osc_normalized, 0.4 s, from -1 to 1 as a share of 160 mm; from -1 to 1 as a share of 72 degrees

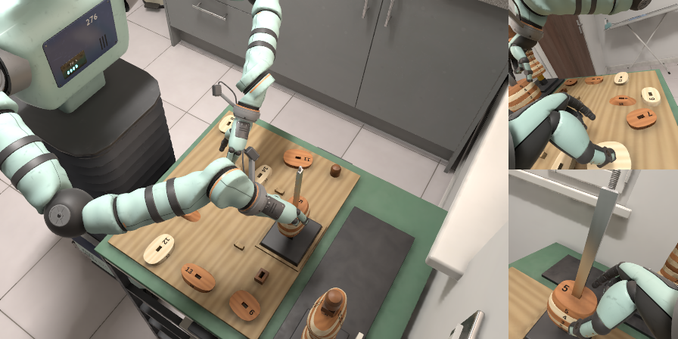R 655 -18 153, -1 45 -89, 100 0 -1, 41, tips 13 2 104, 12 75 105, 5 37 57. L 424 57 90, -35 -29 -89, -64 77 0, 34, tips 12 -7 105, 13 -70 105, 5 -36 62. Base. Camera 856 -448 983, -32 48 -82, 83 55 -1

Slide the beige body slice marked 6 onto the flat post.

[-0.338, -0.242, -0.018, -0.001, -0.003, 0.023, 0.00, 0.000, 0.000, 0.000, 0.000, 0.000, 0.000, 0.000, -0.001, 0.019, -0.240, -0.290, -0.116, 0.002, -0.001, -0.122, 0.17, 0.000, 0.000, 0.000, 0.000, 0.000, 0.000, 0.000, 0.000, 0.000, 0.000, 0.000, 0.000]
